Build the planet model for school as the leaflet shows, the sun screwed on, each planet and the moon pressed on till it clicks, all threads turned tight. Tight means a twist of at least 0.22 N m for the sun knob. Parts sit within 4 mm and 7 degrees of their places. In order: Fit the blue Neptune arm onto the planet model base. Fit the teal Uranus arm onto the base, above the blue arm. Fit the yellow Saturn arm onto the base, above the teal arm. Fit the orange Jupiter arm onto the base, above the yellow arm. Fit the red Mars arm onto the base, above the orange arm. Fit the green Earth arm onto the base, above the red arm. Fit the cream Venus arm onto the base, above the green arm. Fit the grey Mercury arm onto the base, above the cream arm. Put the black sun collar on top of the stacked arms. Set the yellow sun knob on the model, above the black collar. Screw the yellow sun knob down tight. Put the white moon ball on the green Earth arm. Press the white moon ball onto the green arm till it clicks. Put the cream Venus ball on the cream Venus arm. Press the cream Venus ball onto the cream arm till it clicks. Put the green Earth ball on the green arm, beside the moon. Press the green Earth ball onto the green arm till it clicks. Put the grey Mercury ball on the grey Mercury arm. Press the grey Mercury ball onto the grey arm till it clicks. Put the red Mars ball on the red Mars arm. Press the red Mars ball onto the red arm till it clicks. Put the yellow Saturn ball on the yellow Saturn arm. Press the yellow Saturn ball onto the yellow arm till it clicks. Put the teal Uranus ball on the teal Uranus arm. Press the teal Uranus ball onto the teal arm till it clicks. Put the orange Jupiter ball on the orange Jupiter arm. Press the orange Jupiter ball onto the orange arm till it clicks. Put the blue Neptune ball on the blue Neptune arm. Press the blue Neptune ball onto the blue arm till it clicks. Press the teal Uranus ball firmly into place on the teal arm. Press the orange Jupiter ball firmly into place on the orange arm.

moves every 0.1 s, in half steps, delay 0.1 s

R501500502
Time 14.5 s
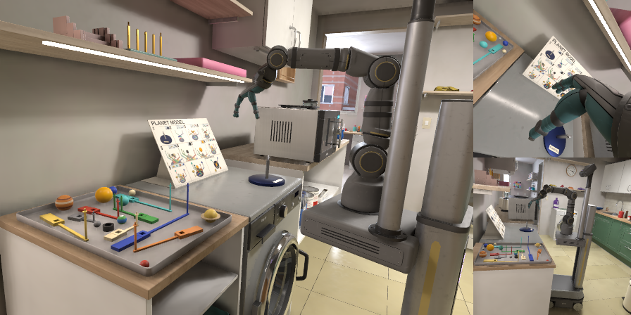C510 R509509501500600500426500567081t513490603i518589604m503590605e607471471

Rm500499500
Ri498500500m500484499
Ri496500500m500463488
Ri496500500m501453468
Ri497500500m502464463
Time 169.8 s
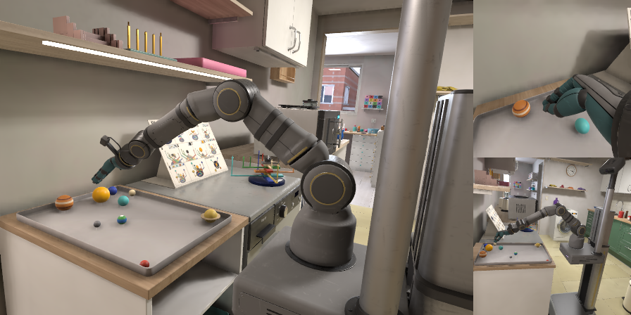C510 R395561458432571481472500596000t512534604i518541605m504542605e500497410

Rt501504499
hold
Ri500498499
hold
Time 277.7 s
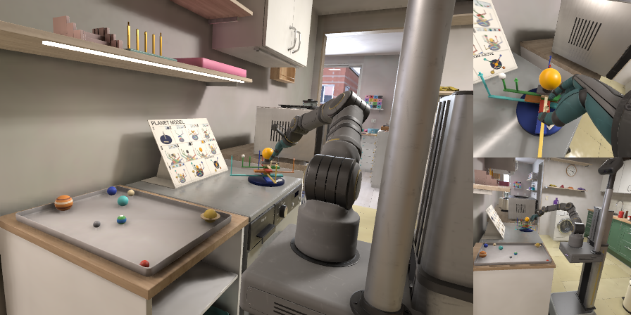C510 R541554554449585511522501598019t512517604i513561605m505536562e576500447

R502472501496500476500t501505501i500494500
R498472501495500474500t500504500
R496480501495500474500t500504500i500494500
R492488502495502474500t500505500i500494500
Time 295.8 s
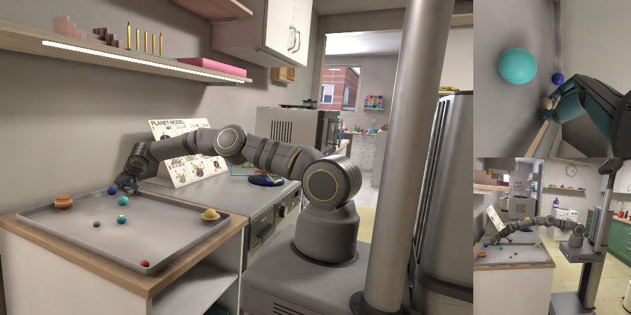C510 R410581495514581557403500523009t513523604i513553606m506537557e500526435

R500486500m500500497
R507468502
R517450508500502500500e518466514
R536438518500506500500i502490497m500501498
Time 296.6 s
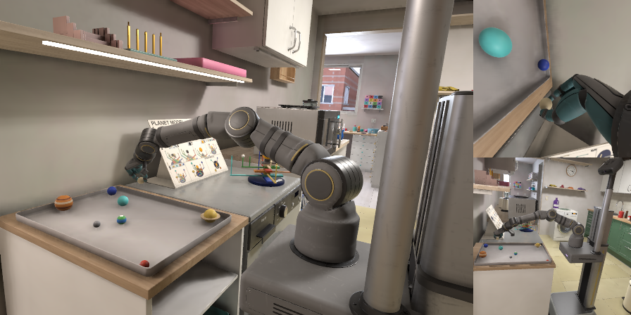C510 R422568501518581556405500531010t513523604i513553606m506538552e510510439

R653468571498530499500
R658470572498530501500e583426509
R658470574500530500500e580438506
R658470574499530498500
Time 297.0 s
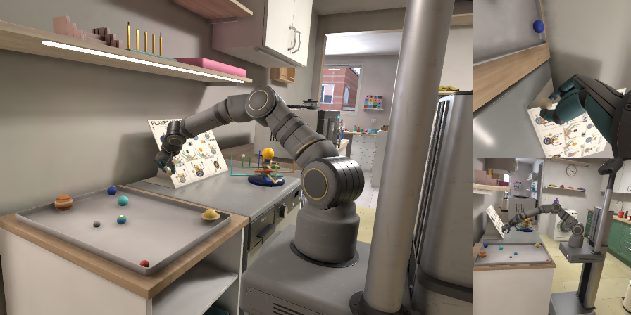C510 R447563512526581552411500546010t513523604i513553606m506538552e523498441

R658470572499530498500
R656470573499532498500
R656472573499532498500
R656472575499530498500
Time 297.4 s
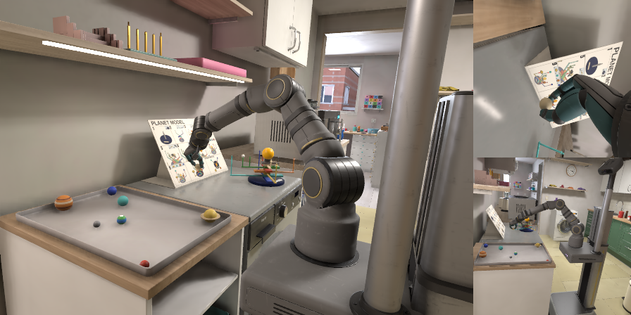C510 R472559524535581547420500560010t513523604i513553606m506538552e533491440

R656472573500530500500
R658470574500530500500
R656470573500530500500e554492509
R656470573500530500500
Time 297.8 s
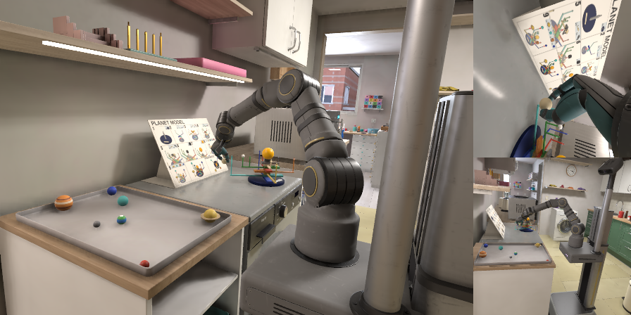C510 R497554535542581541430500572010t513523604i513553606m506538552e542488440

R656470575500530500500t502510498
R654472573500530500500
R653474571499530498500
R642480566499526498500
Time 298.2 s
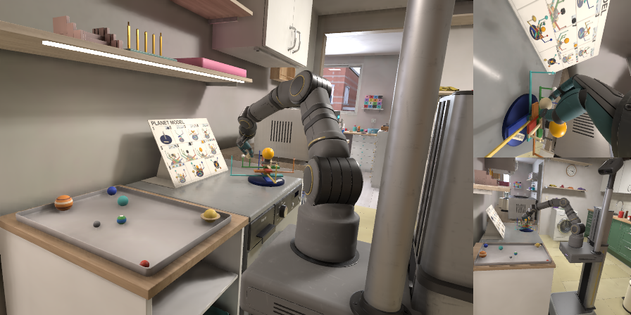C510 R522550546548581533443500582010t514523604i513553606m506538552e549489443

R622488557499522498500
R592500542502518499500
R559508528
R531510515502506499500
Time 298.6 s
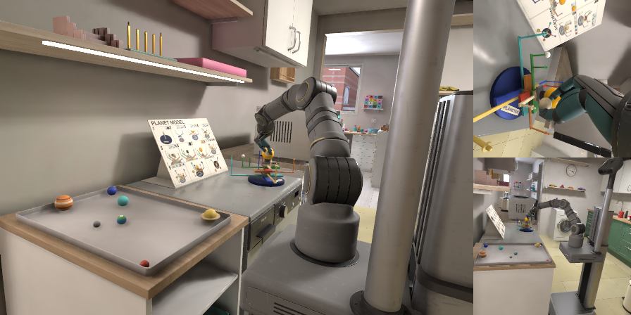C510 R539549554552581528452500588010t514523604i513553606m506538552e553493446

hold
R505504503
hold
hold
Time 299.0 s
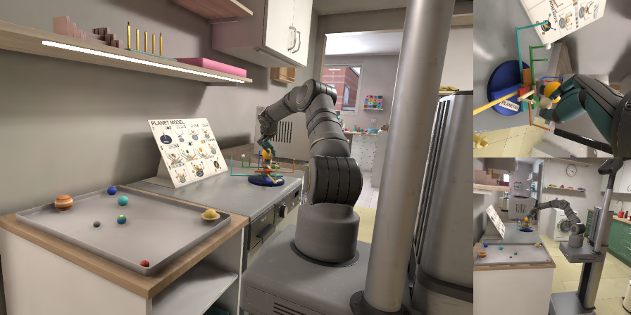C510 R540550555552581528453500588010t514523604i513553606m506538552e554493447

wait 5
R498500499
hold
hold
hold
R498500501
R498502501
R498506501
R498510501
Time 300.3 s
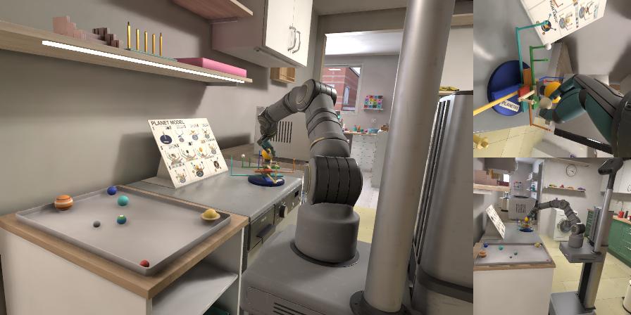C510 R540550555552581528453500588010t514523604i513553606m506538552e553493447

R500514500
R500514500
R500514500
R498514501
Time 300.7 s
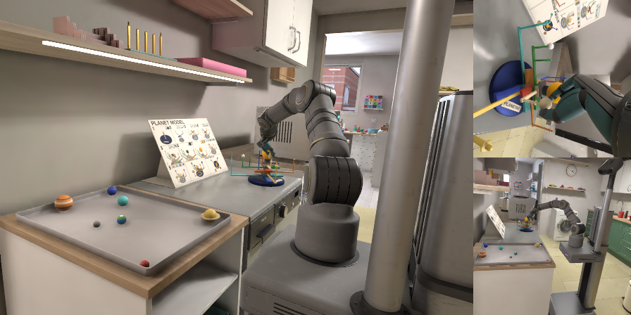C510 R540552555552581528453500588010t514523604i513553606m506538552e553494447

R498512501
hold
hold
hold
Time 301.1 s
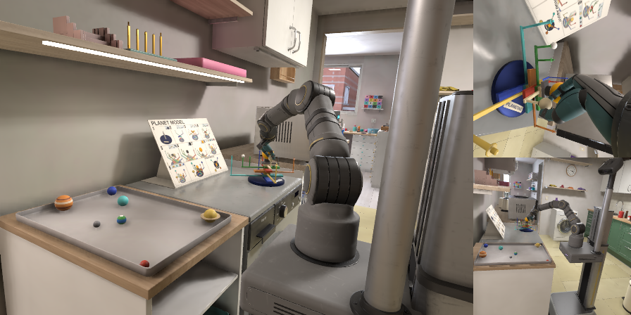C510 R540554555552581528453500588010t514523604i513553606m506538552e553494448

Rt501507498i501493498
Rt500502499i500498499
Rt500499500i500501500
Rt500499500i500501500
Rt500498500i500502500
Rt500498500i500502500
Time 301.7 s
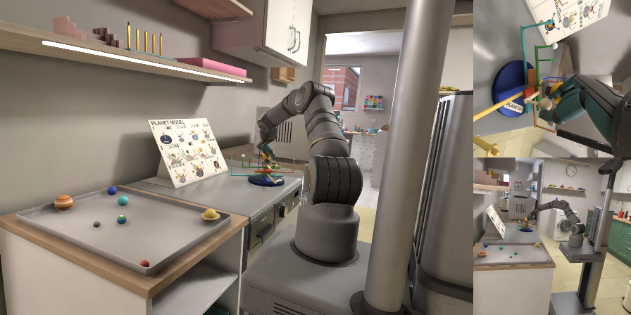C510 R540554555552581528453500588013t513520604i513554606m506538552e553494448

Rt500495500i500506500m500500502
R500500500t500497500m500499505
Rt500499500m500498506
Rm500499506
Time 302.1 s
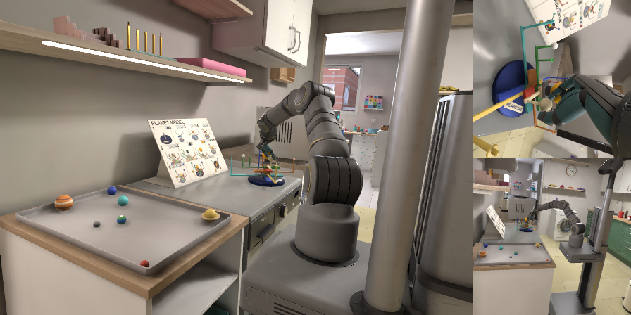C510 R540554555552581528453500588018t513517604i513560606m506536557e553494448

R499498498499500502500m500500505
R498490499494500510500
R495482497491500519500t500503500i500496500m500501502
R495476497486500526500t500505500i500494500
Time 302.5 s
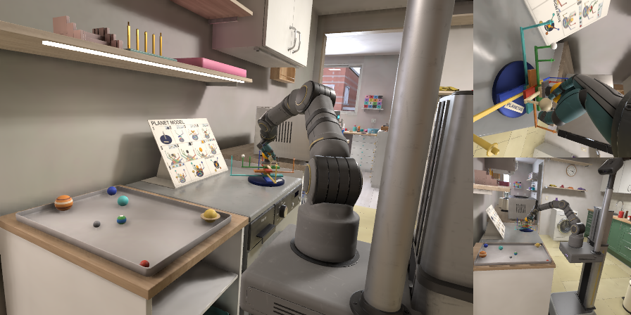C510 R540553555549583526453500588017t513518604i513560606m506536561e554494448

R498474499485500529500i500494500
R502480501485500529500t500504500i500494499
R505486503485500531500t500504500i500494500
R507494504483500531500i500494500
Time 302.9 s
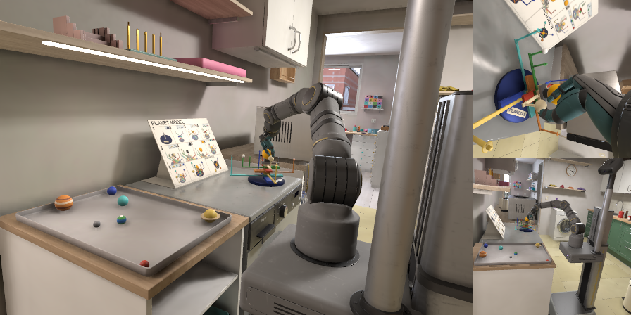C510 R539551554535592519453500588009t513523604i513552605m506537562e559496449

R509496504485500529500t499504500i500495500
R507498502489500521500t500504500i501494500
Rt500504500i501494500
R501502502t500504500i501494499
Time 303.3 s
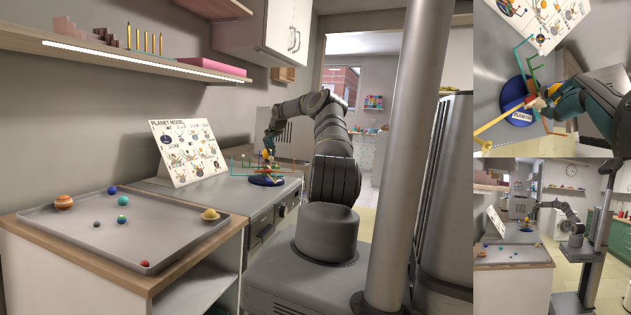C510 R540550555523597512454500589001t513528604i514546606m506537562e563500451

R498508501t500504500
R498512501t500505500
R498516499t500505500i500501500
R499520498t500505500e507508504
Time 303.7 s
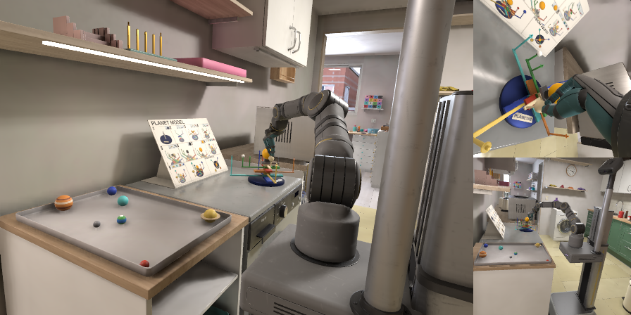C510 R540551555522597512454499589000t512531605i514544605m506537562e563500451

R500524500t500503499i500498499
R500526500t501507497i501492497m500500499
R501526502m500500497
hold
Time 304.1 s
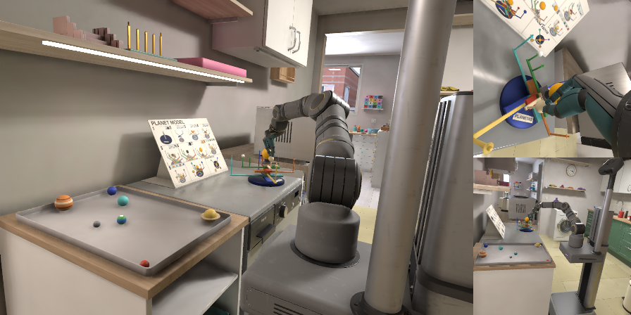C510 R540551555522597513454498589000t511532604i514545605m506537560e564501451

Rm500500497
R500526500496500499500
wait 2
R500512500m500500499
R501500502t502504499i501496499m500500501
R501490502t502499500i500502500m500500503
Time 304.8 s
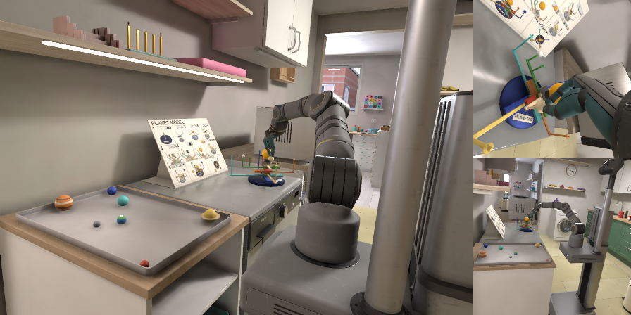C510 R540551555522597513454499589000t511532604i514545606m506537558e564501452

R500480500t501495500i499507500m500500504
R494476493t501494500i499508500m500500504
R486476485500498500500t500498500i499504500
R466480465499494502500t500497500i499503500
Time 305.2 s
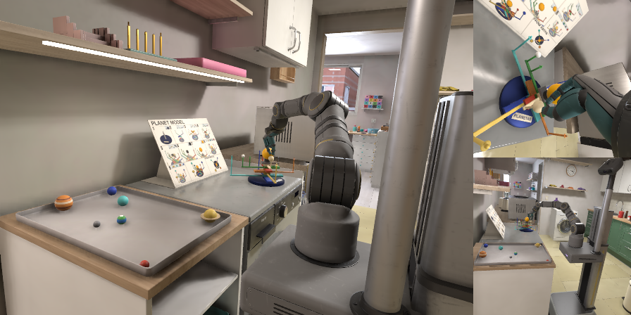C510 R539548554522597512453500588004t512528604i513551605m506537562e564500451

R448484443497488505500i500503500
R422486417495482505500t500497500
R404490395494478508500
R390494382494476508500
